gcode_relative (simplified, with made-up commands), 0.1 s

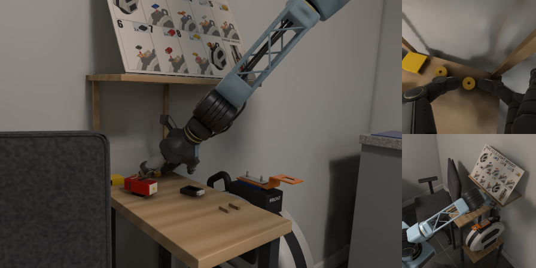R 926 -49 809, 71 0 -70, 1 -100 1, 35, tips 0 -30 158, 30 125 157, 0 28 160, -30 125 157. Base. Camera 308 559 1059, 60 -79 -15, -79 -61 3

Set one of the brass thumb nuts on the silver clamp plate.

G91 G1 X0.0 Y0.0 Z0.0 A0.0 B0.0 C0.0 S29.8
M100 (thumb) 0.0 3.1 0.1
M100 (middle) 0.0 -3.0 0.0
